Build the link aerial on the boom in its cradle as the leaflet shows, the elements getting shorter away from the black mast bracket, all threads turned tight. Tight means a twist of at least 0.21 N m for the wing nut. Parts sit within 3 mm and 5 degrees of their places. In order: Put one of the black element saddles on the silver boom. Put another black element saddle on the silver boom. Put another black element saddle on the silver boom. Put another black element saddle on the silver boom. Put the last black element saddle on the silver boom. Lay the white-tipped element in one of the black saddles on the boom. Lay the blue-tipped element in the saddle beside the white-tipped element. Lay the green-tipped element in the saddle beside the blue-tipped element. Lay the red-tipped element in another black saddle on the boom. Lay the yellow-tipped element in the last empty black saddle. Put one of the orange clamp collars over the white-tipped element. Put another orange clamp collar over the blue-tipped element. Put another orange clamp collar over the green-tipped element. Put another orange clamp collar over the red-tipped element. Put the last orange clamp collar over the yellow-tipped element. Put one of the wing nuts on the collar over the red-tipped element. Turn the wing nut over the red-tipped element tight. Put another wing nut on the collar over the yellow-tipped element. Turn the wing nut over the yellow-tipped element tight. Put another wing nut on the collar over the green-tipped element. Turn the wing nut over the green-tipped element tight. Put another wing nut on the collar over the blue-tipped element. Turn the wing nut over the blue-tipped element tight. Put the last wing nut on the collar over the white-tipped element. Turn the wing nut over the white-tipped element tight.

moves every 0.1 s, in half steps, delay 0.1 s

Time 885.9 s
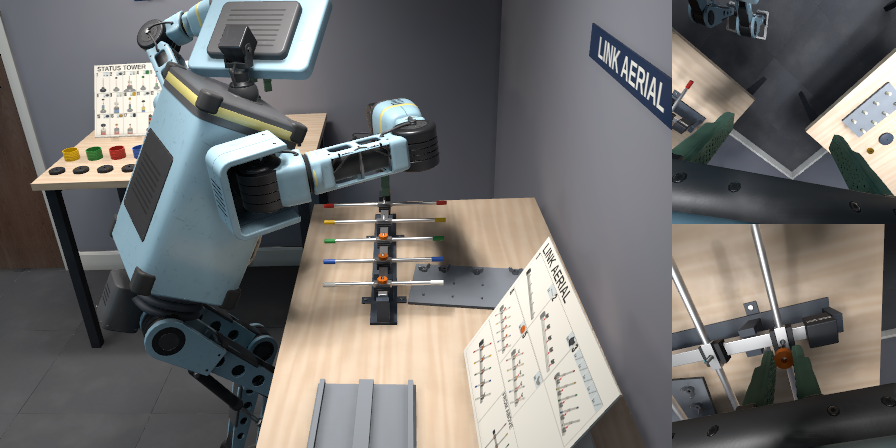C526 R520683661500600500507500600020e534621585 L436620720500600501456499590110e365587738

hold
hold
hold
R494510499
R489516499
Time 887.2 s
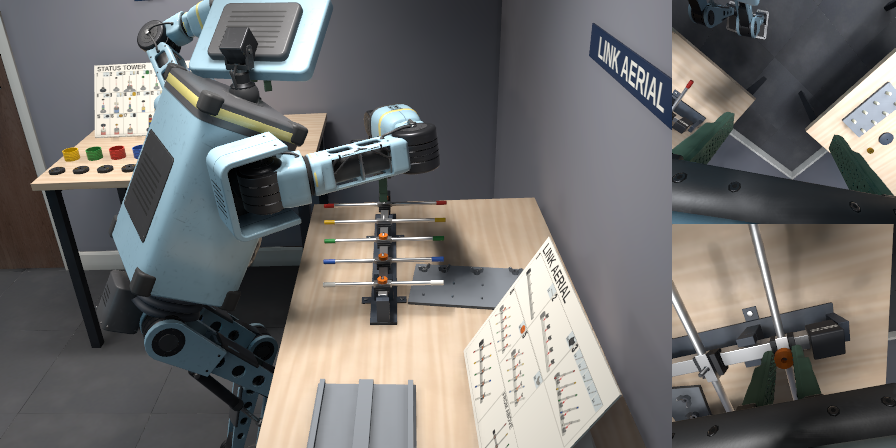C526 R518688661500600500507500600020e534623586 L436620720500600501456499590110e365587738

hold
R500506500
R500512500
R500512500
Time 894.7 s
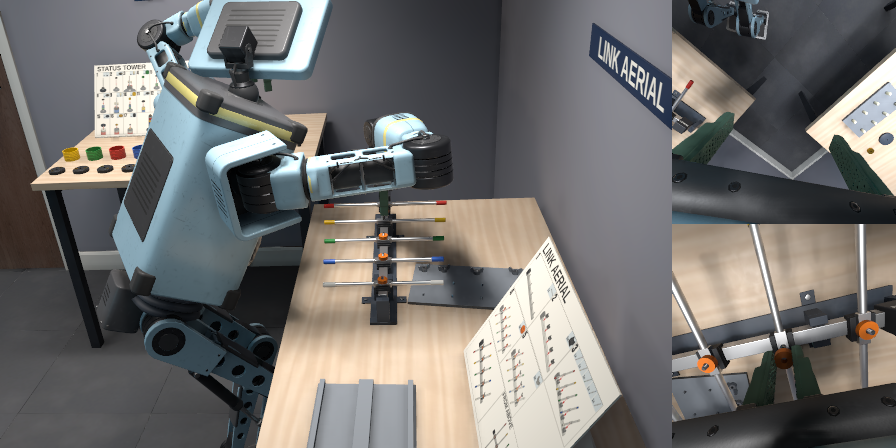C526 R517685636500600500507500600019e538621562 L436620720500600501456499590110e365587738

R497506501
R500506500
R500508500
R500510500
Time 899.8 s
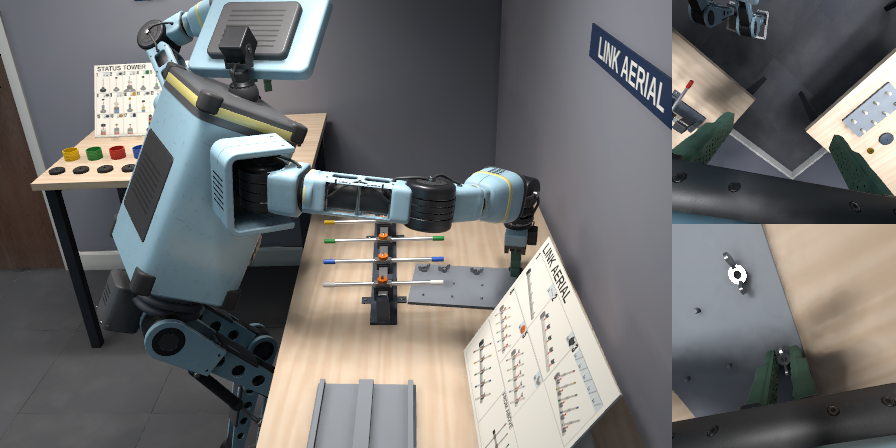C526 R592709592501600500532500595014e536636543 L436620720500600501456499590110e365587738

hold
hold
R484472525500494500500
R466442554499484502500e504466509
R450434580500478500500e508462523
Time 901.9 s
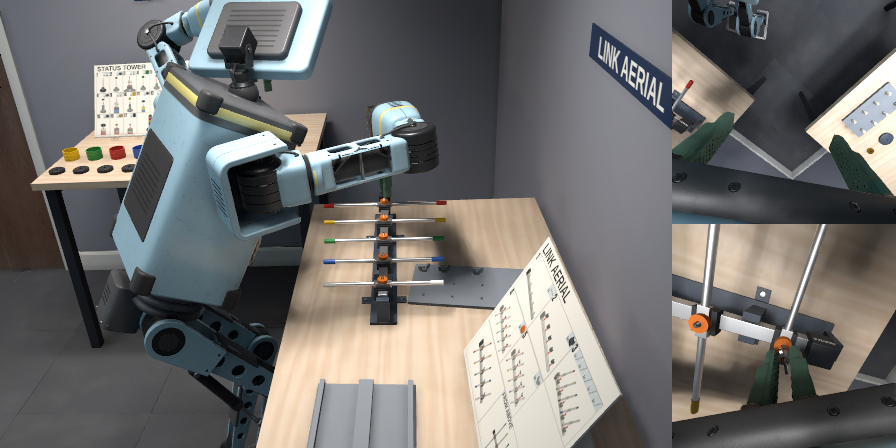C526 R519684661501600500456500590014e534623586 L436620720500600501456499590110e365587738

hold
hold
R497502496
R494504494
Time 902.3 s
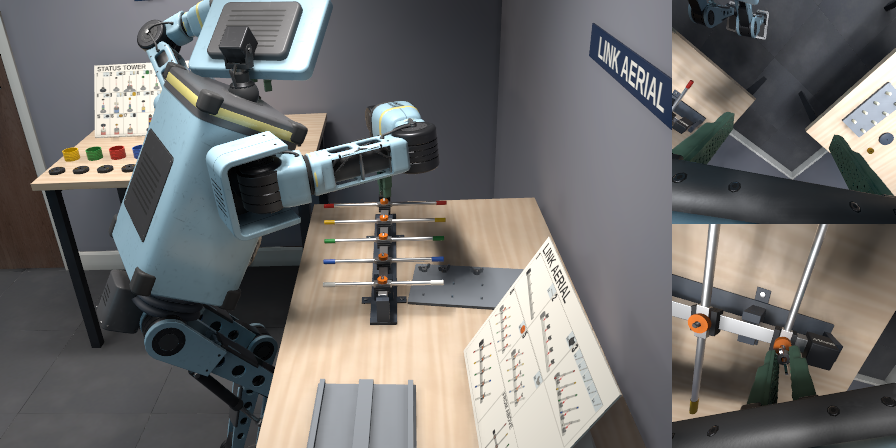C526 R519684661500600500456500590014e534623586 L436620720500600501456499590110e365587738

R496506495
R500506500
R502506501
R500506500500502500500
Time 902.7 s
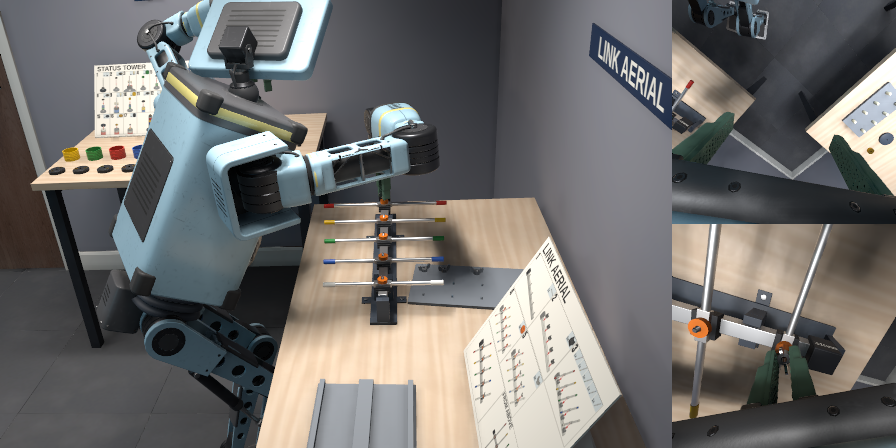C526 R519686660500600500456500590014e534623586 L436620720500600501456499590110e365587738

R500506500500512500500
R501508498500526500500e500498500
R501504498500552500500e500496500
R499504497500576500500
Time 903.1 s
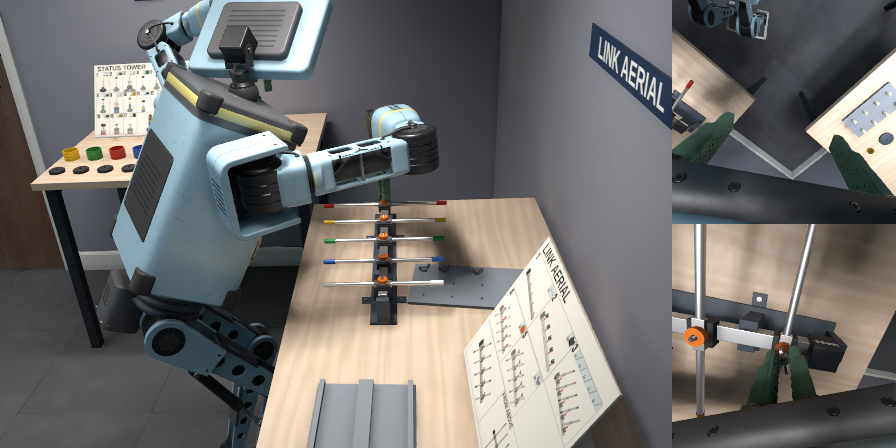C526 R519687661500600500476500597014e534623586 L436620720500600501456499590110e365587738

R501504498500586500500
R501504498499582502500e499494502
R501504498500552500500
R499504497500520500500
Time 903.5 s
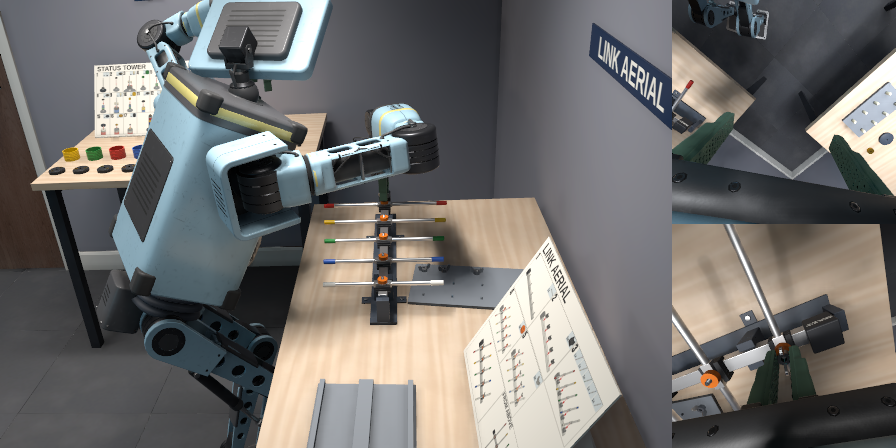C526 R519687661500600500529500596014e534622586 L436620720500600501456499590110e365587738

hold
hold
R501504498498500499510
R501504498498500499509
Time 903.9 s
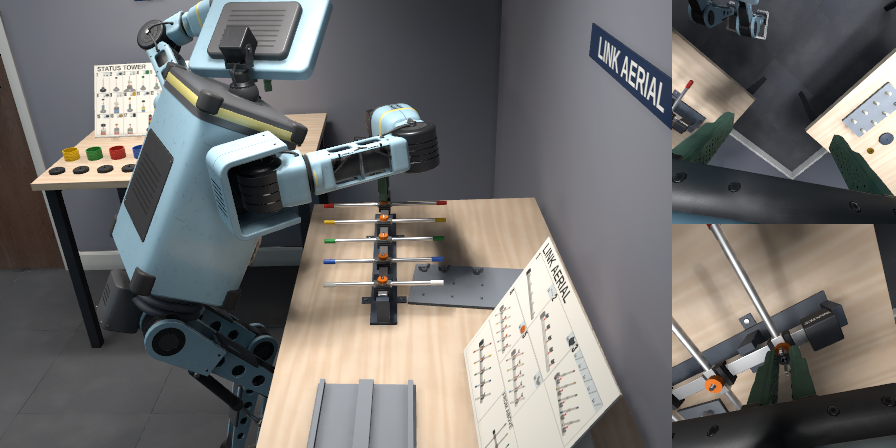C526 R519687661501600500531500595018e534622586 L436620720500600501456499590110e365587738

hold
hold
R498496499
R497484501
R499470502
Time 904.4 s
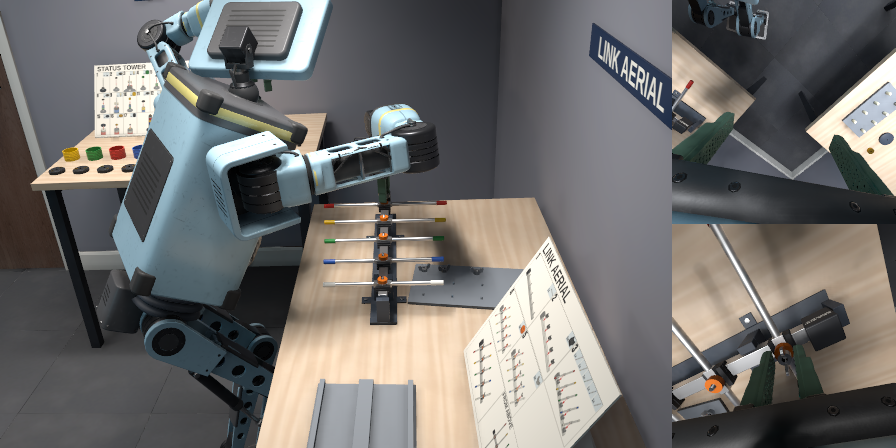C526 R519686660501600500531500595023e534622586 L436620720500600501456499590110e365587738

R500466500
R503472504500500500477
R507488520
R512504536
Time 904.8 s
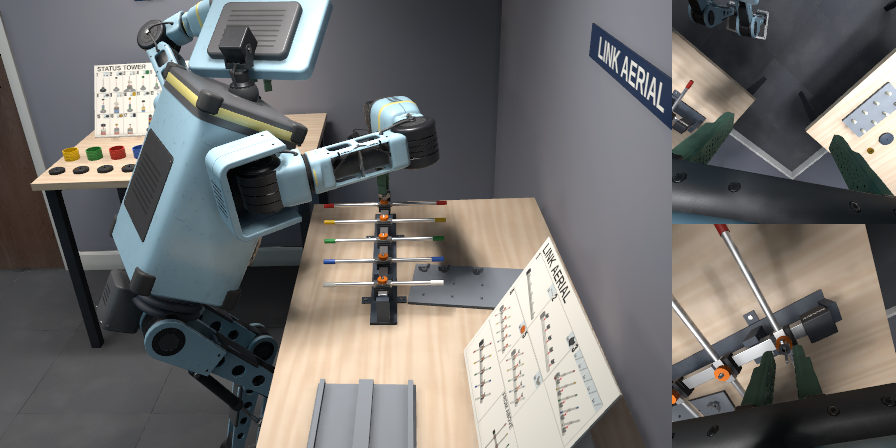C526 R519680661501600500531500595007e533619587 L436620720500600501456499590110e365587738

R507520529
R507526508500496500500
R519518485502472501500
R531506469502448501500
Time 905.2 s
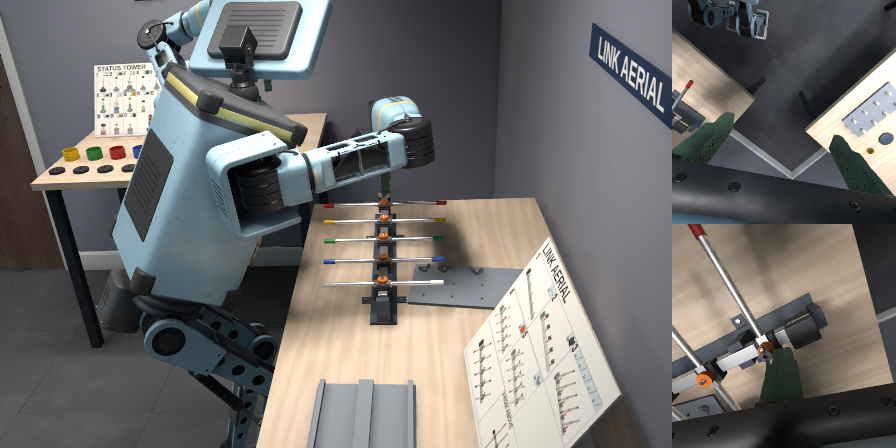C526 R521684665500600499527500596000e533623589 L436620720500600501456499590110e365587738

R517502457500438500500e514496458
R494500451500436500500e513492455
R468500458498436499500e509496466
R449500477497436501500e502498492
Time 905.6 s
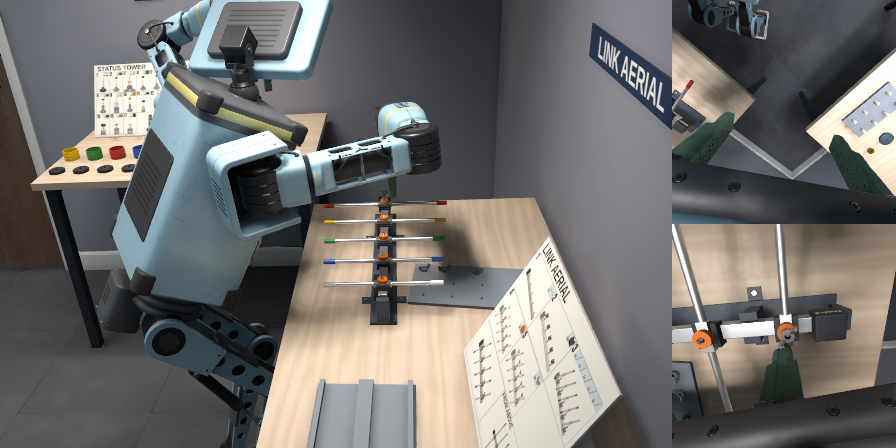C526 R523684656500600500481500598000e535622580 L436620720500600501456500590110e365587738

R446502507497436501500
R457502533500438500500
R478500549500438500500
R502500556499436502500
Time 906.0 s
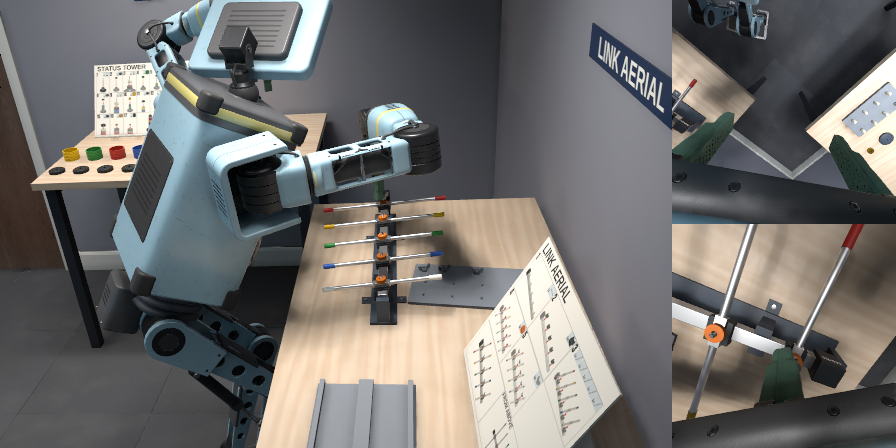C526 R513685659501600500438501578000e533623587 L436620720500600501456499590110e365587738

R531500544500436500500e488500530
R549500527502436501500
R556500496502436501500
R548502469500436500500
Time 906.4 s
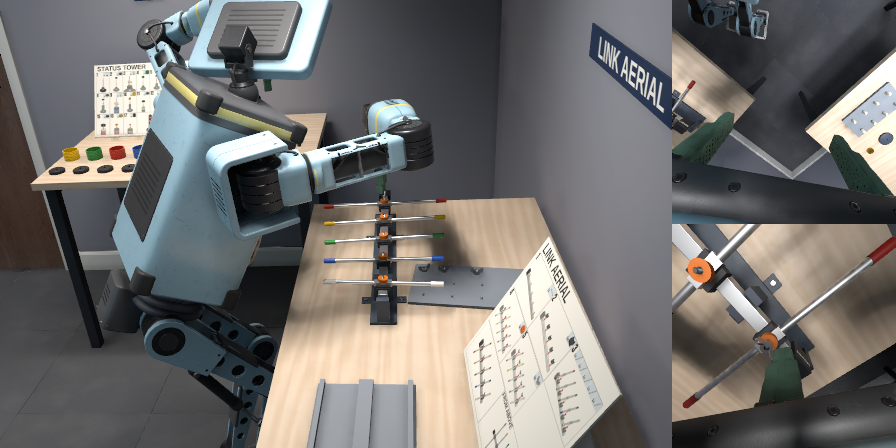C526 R520685667500600500408500540000e532624590 L436620720500600501456499590110e364587738

R527500451501436498500
R498500444500436500500e516496450
R470500454498436499500e510494465
R451500473500436500500e504498484
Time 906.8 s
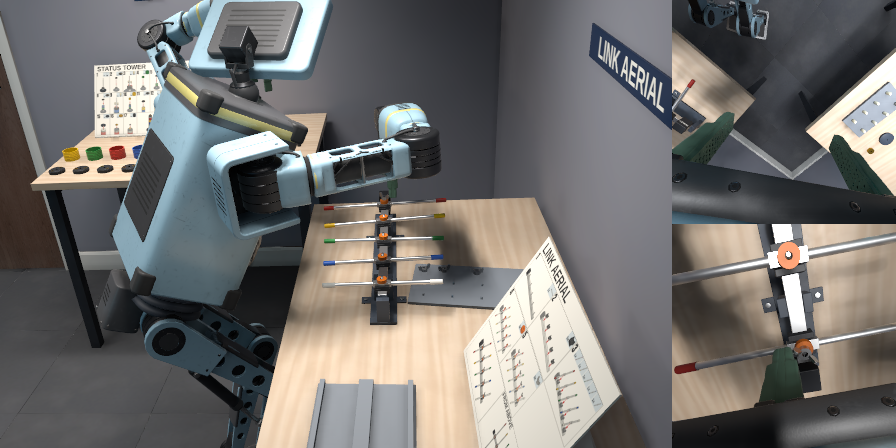C526 R523685656500600500400500493000e535624580 L436620720500600501456500590110e365587738

R446500503499436502500e496500516
R453502529499436502500e489502542
R473502549500436500500e485500549
R497500555500436500500
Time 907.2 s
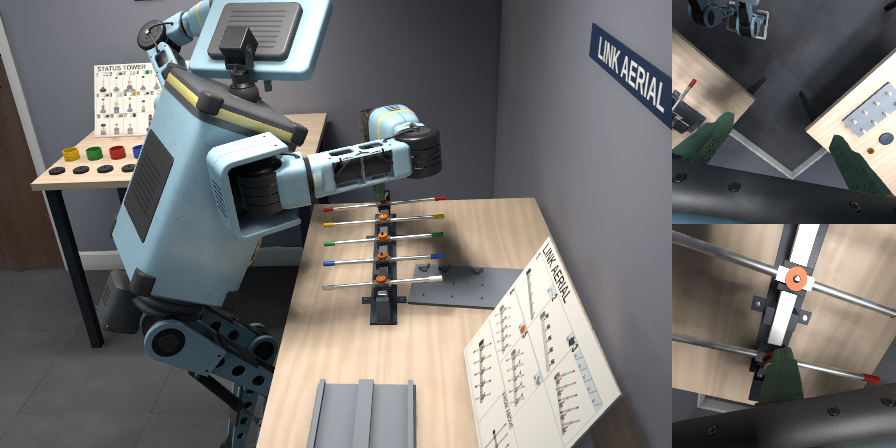C526 R513685658500600500416500446000e534624586 L436620719500600501456499590110e365587738

R525500546500436500500
R546500529500436500500
R556500501500438500500
R550500475502438501500
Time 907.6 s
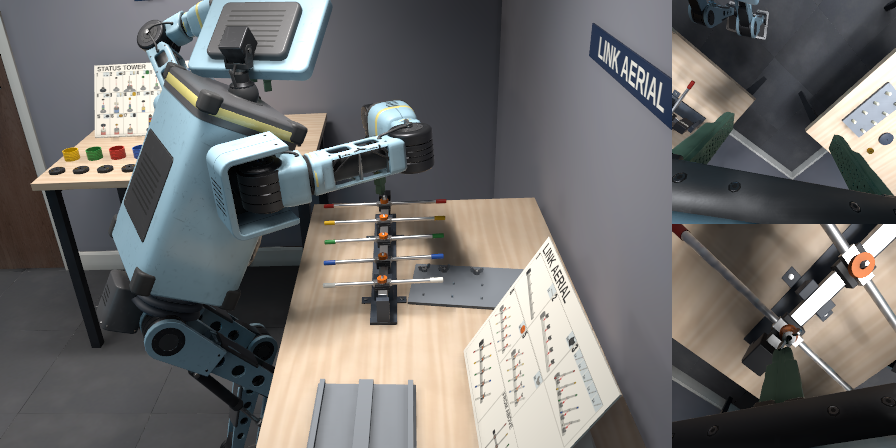C526 R519685667500600499450499413000e532625591 L436620720500600501456499590110e365587738

R532500454503436499500e518494450
R504500443501436498500
R475500450498436499500
R454500468500436500500
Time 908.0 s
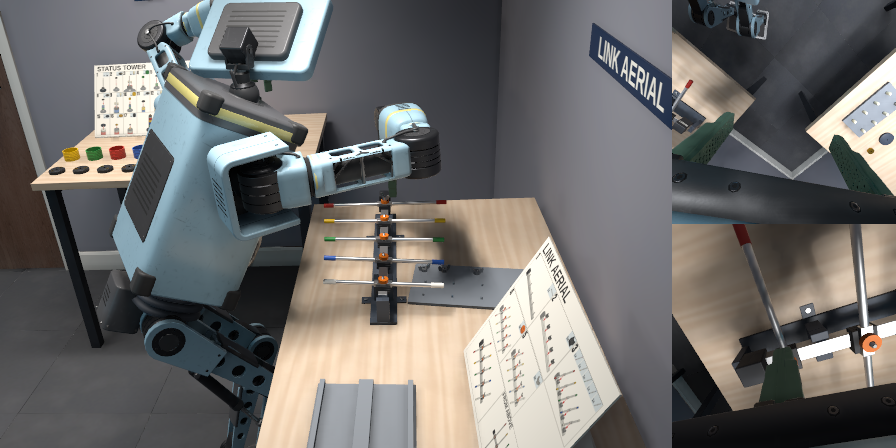C526 R524685657500600500496500400000e535625580 L436620720500600501456500590110e365587738

R446502498500436500500
R449502522497436501500e490498535
R469502545497436501500e485496549
R493500555500436500500e482500554
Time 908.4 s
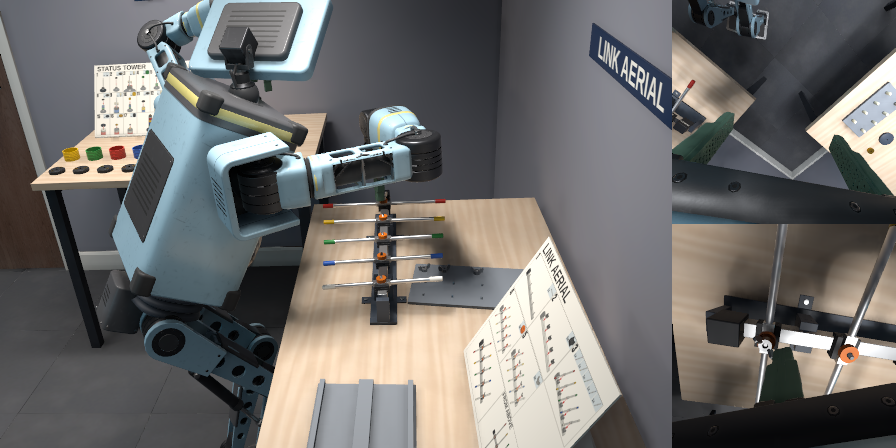C526 R514685658501600499543499410000e534625586 L436620719500600501456499590110e365587738

R521500550502436501500e487504536
R544498533502436501500e493502517
R550500504502436501500
R545500479500440500500
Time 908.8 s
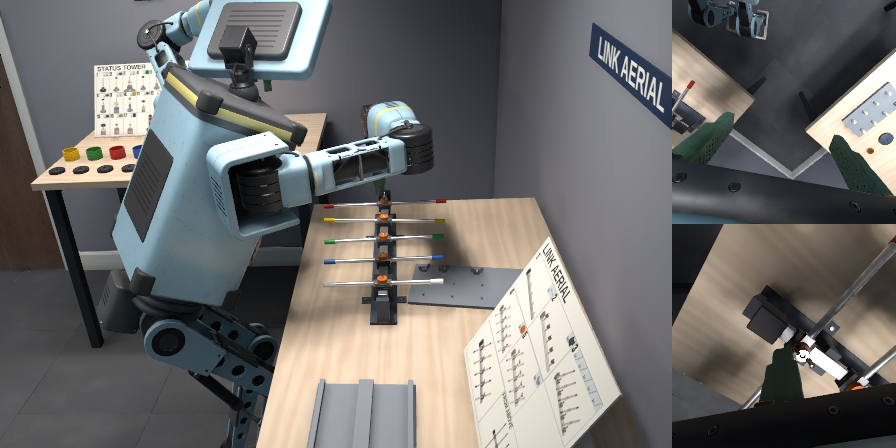C526 R519685666500600500581500441000e532625591 L436620720500600501456499590110e364587738

R529502479501464498500
R512502491501488498500
R501500498
hold
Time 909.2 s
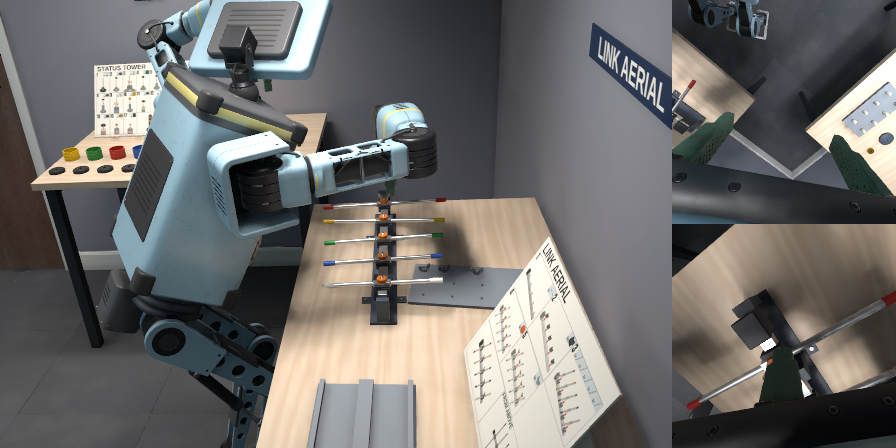C526 R524685663500600500592500460000e533626587 L436620720500600501456499590110e365587738

hold
hold
hold
R500500496
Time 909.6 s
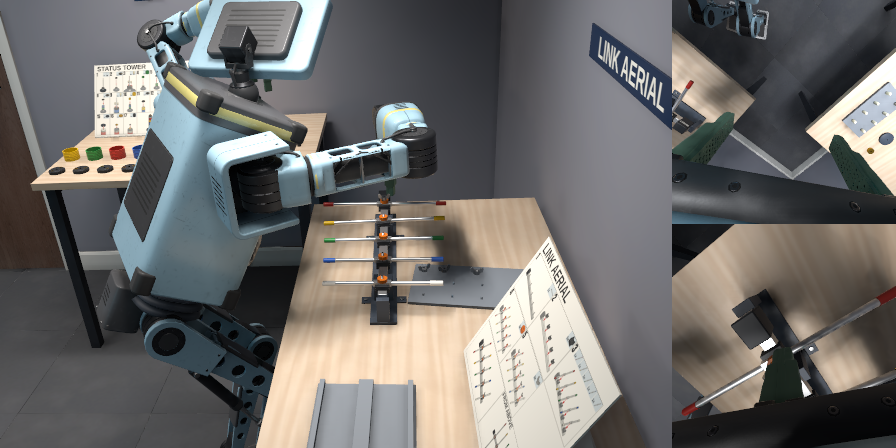C526 R524685663500600500592500460000e533626587 L436620720500600501456499590110e365587738

R503500477
R502502458
R485502453
R461502463e507494474
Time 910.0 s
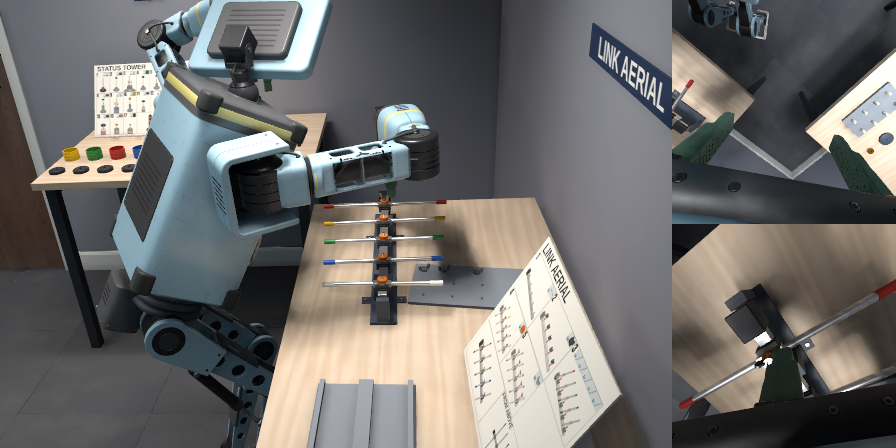C526 R524685658501600500592500460000e535626581 L436620720500600501456500590110e365587738

R448500490
R448500520
R465500543
R488500552
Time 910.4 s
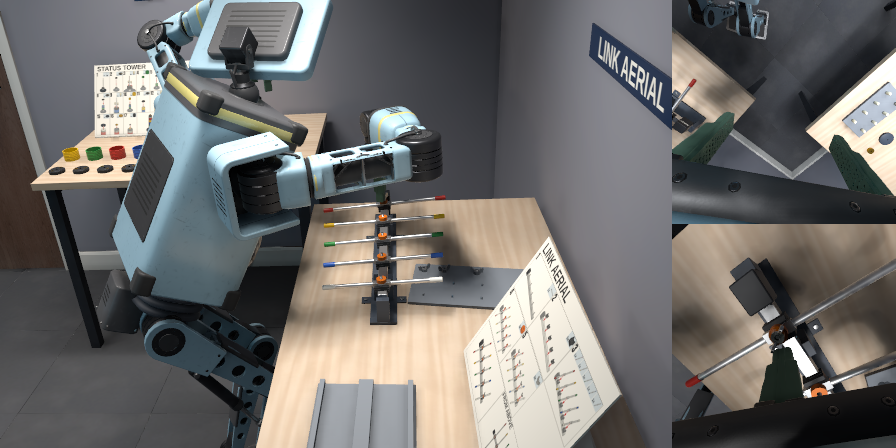C526 R514685658501600500592499460000e534626585 L436620720500600501456499590110e365587738

R518500546
R536496533
R531484519
R514474503500500500524e499482502
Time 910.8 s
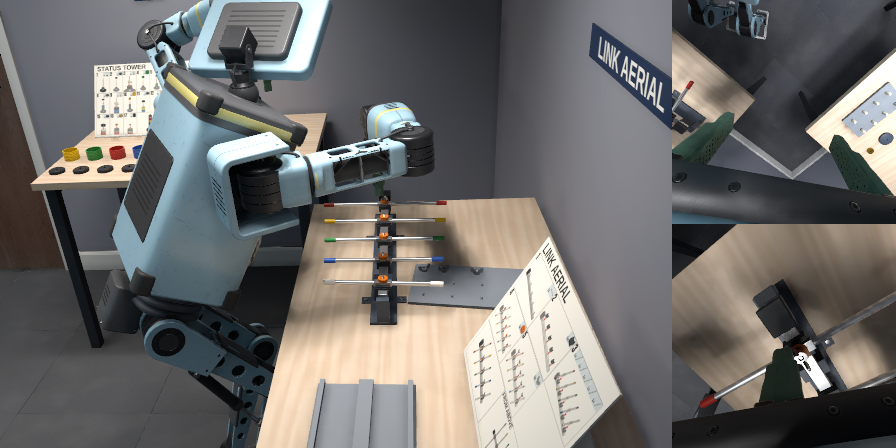C526 R518685666500600499592500460000e532626591 L436620720500600501456499590110e365587738

R504480484e506482481
R501494469
R502502471
R502502483
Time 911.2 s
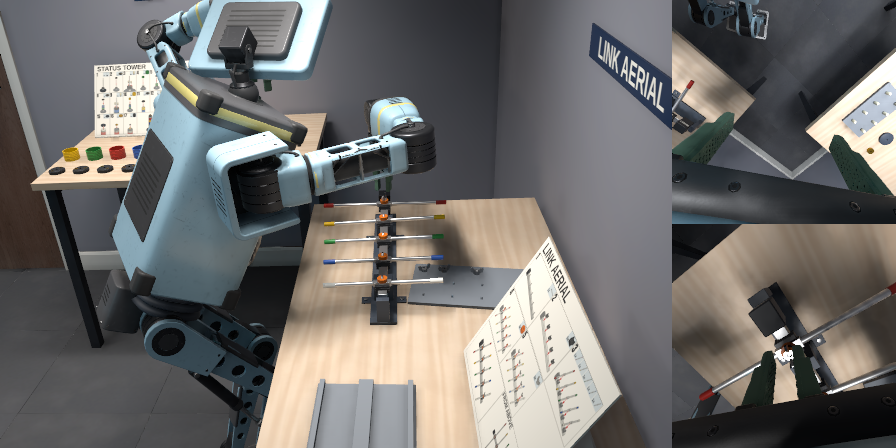C526 R518682662500600500592500460024e534624586 L436620720500600501456499590110e365587738

R501502494
hold
hold
hold
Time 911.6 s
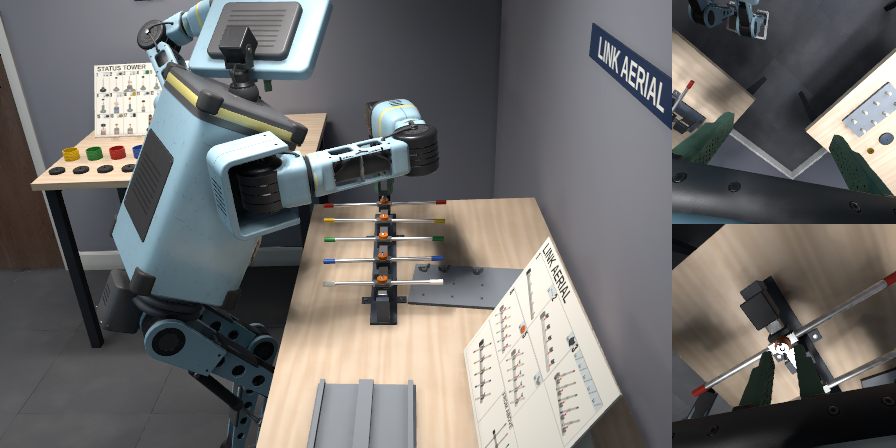C526 R519682661500600500592500460024e534624586 L436620720500600501456499590110e365587738

hold
hold
hold
hold
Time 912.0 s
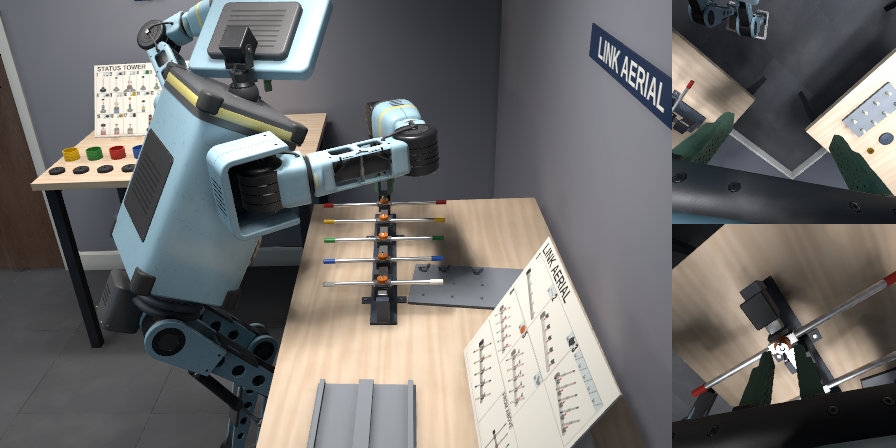C526 R519682661500600500592500460024e534624586 L436620720500600501456499590110e365587738

hold
hold
hold
hold
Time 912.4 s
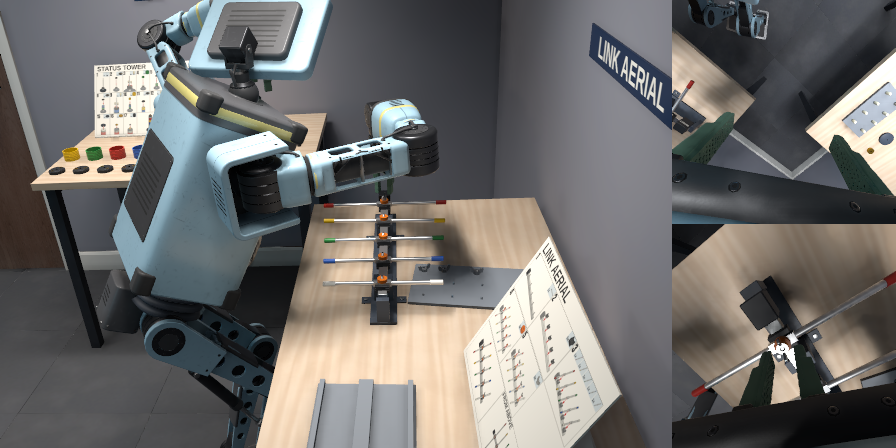C526 R519682661500600500592500460024e534624586 L436620720500600501456499590110e365587738

hold
hold
hold
hold
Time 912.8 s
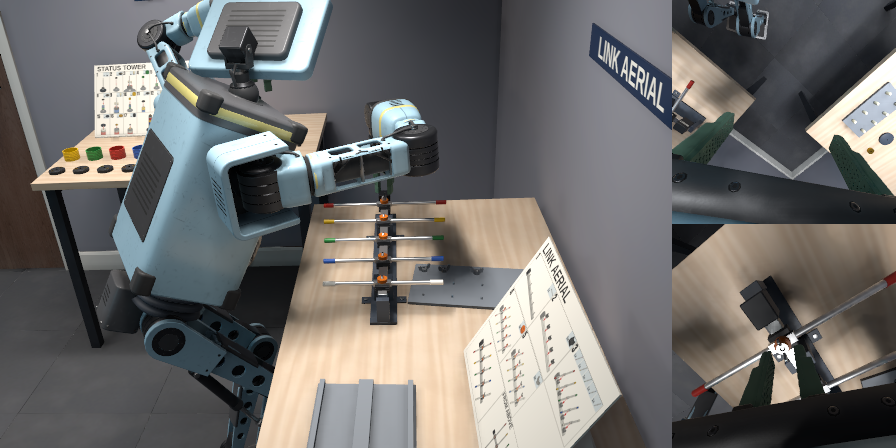C526 R519682661500600500592500460024e534624586 L436620720500600501456499590110e365587738

hold
R500512500
R499524502
R497526501
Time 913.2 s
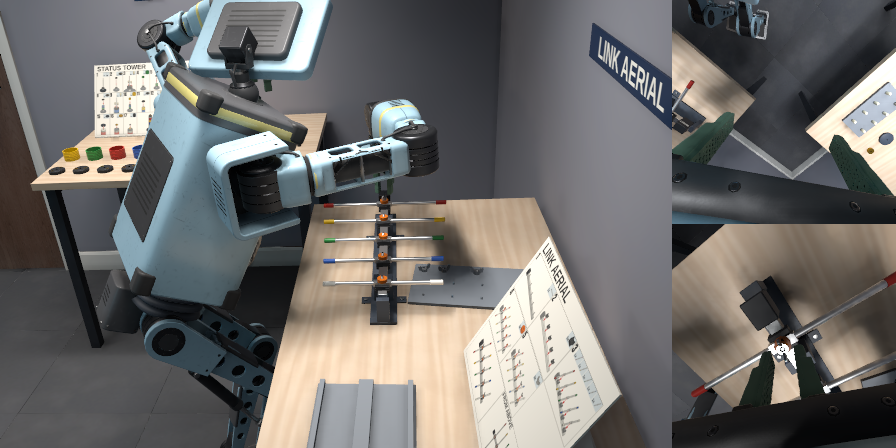C526 R519684661500600499592500460024e534625586 L436620720500600501456499590110e365587738

R499518502
R500508500
R500502500
R500500500500500500497
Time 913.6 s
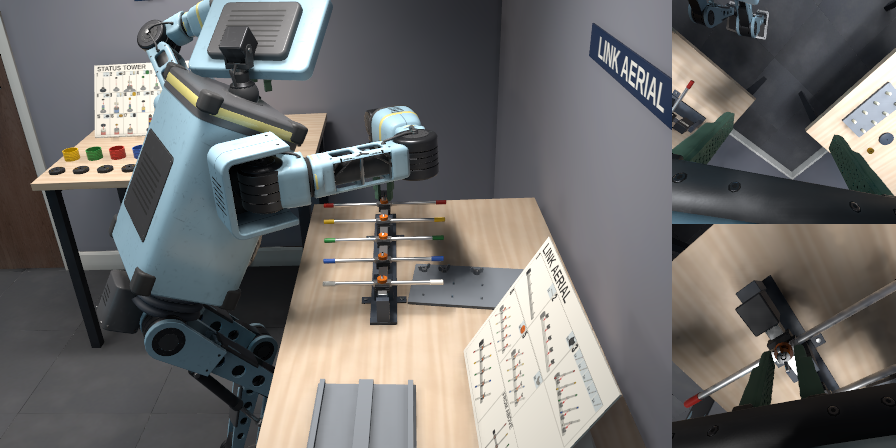C526 R519687661500600499592500460024e534627586 L436620720500600501456499590110e365587738

hold
R500500500500500500497
hold
R500500500500500500497
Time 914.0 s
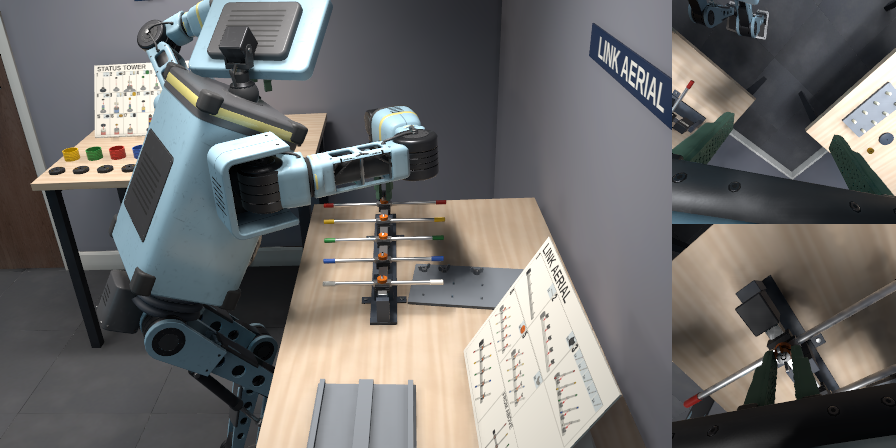C526 R519687661500600499592500460018e534627586 L436620720500600501456499590110e365587738

hold
R500500500500500500497
hold
R500500500500506500497
R500500500500540500500
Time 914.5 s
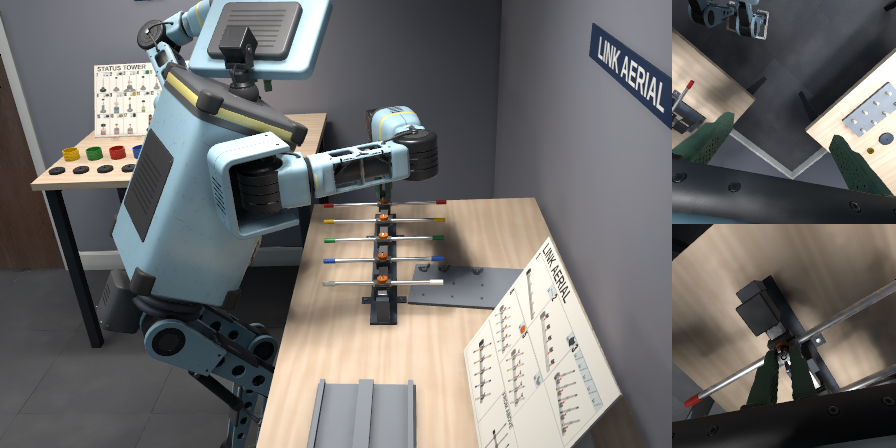C526 R519687661500600500592500460014e534627586 L436620720500600501456499590110e365587738

R500500500500578500500e500496500
R500500500501594498497
R500500500501596498497
R500500500500596500500e500498500
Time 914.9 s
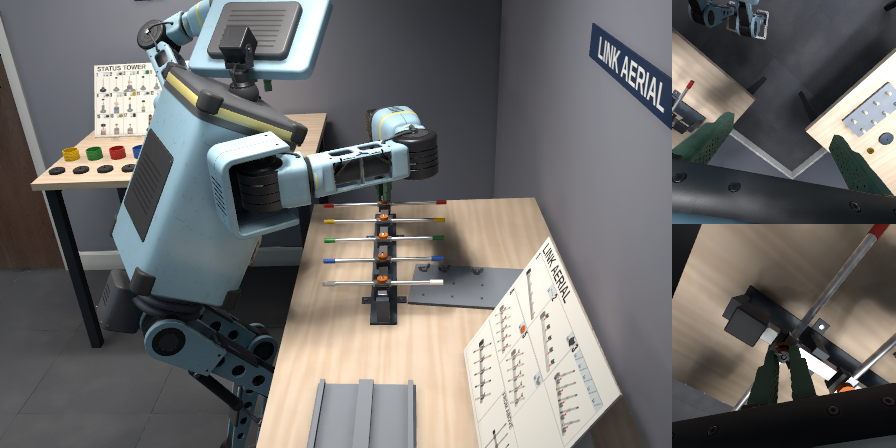C526 R519687661501600500556500417013e534627586 L436620720500600501456499590110e365587738

R501500498500598500500
R501500498500598500497
R500500500500598500500e500498500
R500500500500598500500
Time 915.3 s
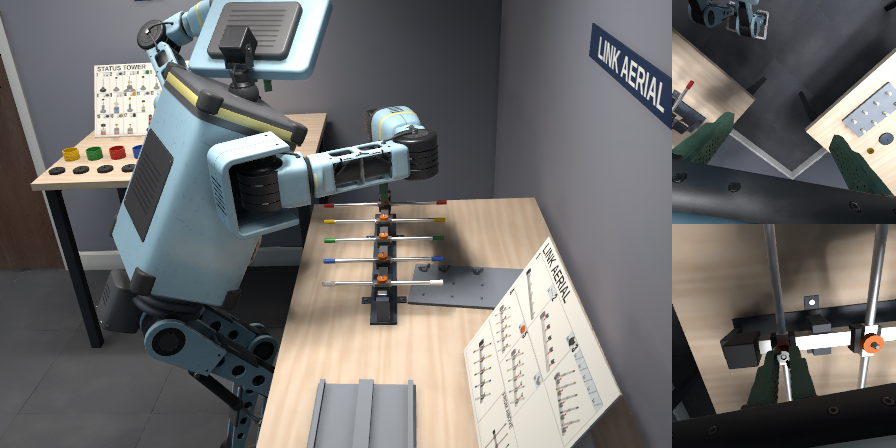C526 R519687661500600500486500401014e534626586 L436620720500600501456499590110e365587738

R500500500500598500500
R500500500500598500500e500496500
R498500499500592500500
R498500499500558500500
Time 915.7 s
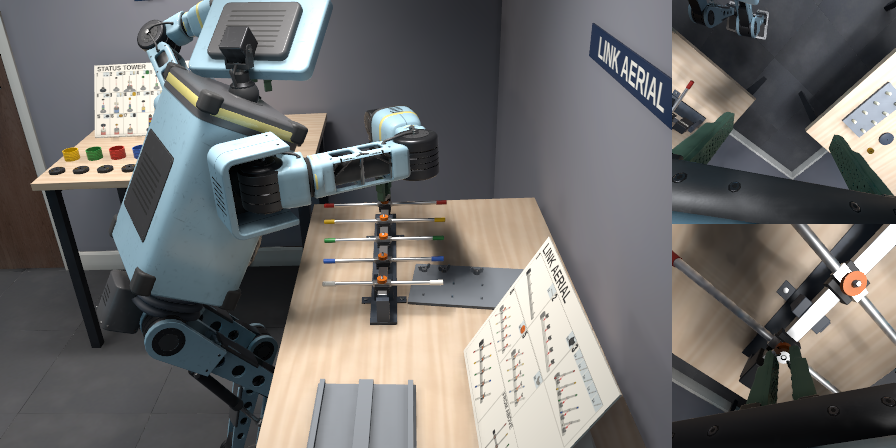C526 R519687661500600500424501435015e534626586 L436620720500600501456499590110e365587738

R498500499499524502506
hold
R500500500500504500506
hold
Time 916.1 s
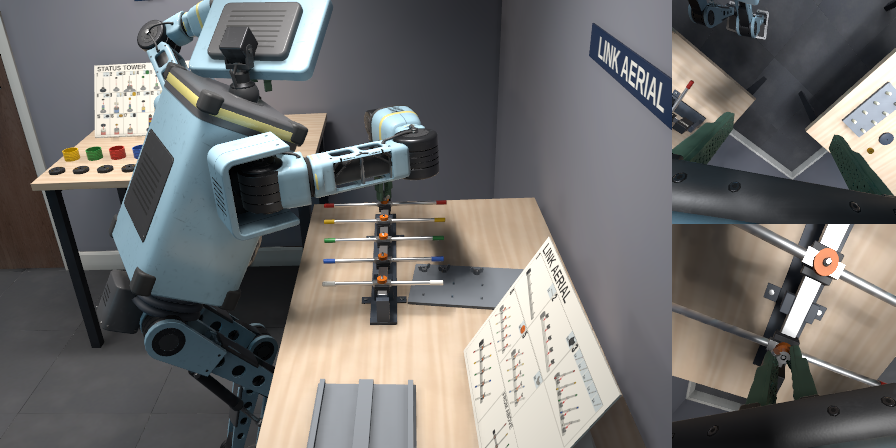C526 R519687661500600500415500448015e534626586 L436620720500600501456499590110e365587738

hold
R500500500500504500510
R500500500500504500509
hold
R500500500
